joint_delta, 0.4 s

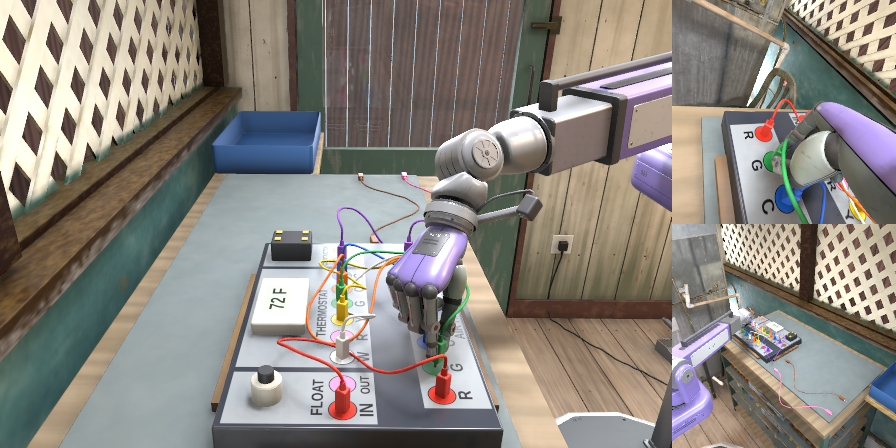R joints -26 84 87 30 -50 -29, 605 377 81, -9 20 -98, 69 72 8, 0, tips 16 42 122, 16 64 122, 7 33 73, -8 29 67, -17 31 59. Torso joints 686. Base. Camera 738 908 467, -2 -92 -40, -100 2 0

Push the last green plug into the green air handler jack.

R520486521585445344501t506539473i509456477m500500498r500500497l501500498 B500500500
